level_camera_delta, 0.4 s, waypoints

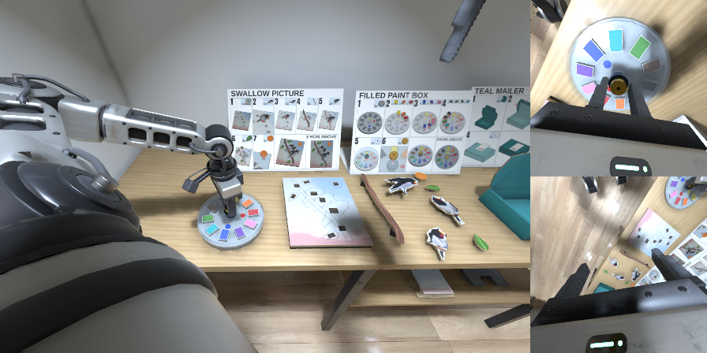R 231 37 197, 0 100 0, -72 0 70, 110. L -101 441 379, 0 100 0, -49 0 87, 35. Base. Head 44 41. Camera 512, 0 66 75, 100 0 0

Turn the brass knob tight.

R500500500 L500499501500417500500 B500500500 E499500
